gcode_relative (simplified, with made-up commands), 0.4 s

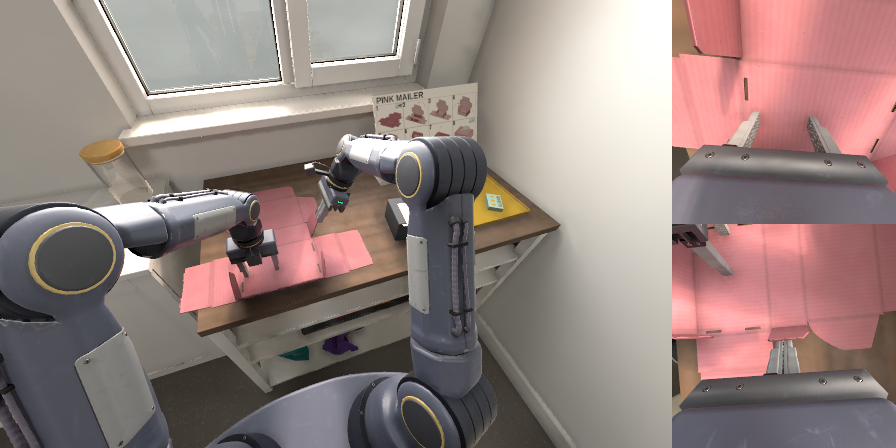R 563 -142 820, 1 43 -90, 100 -3 0, 0. L 470 48 775, 0 0 -100, -3 -100 0, 69. Base. Head -18 47. Camera 47 -25 1356, 65 -21 -73, -31 -95 0

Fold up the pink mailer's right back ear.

T1 G91 G1 X1.0 Y50.5 Z-13.4 A1.8 B-0.4 C0.0 S5.0
T2 G91 G1 X0.0 Y0.0 Z0.0 A0.0 B0.0 C0.0 S69.5
